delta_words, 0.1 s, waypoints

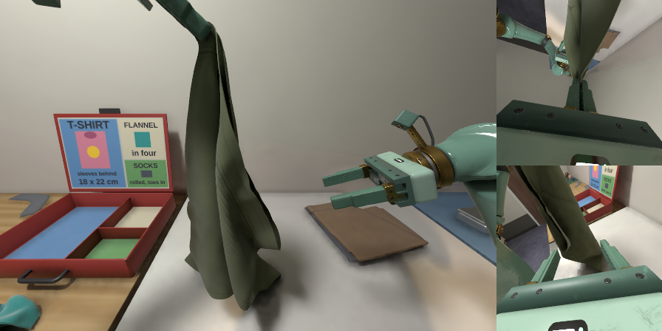R 158 175 278, -90 40 17, 23 10 97, 77. L -63 -68 279, 75 65 13, -17 0 99, 4. Base. Head 0 24. Camera 487, 0 41 91, 100 0 0

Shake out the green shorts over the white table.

R left 11 down 38 away 1 tipaway 5 cw 3 tipleft 3 L near 1 tipaway 0 open 1 B500500500 E500502
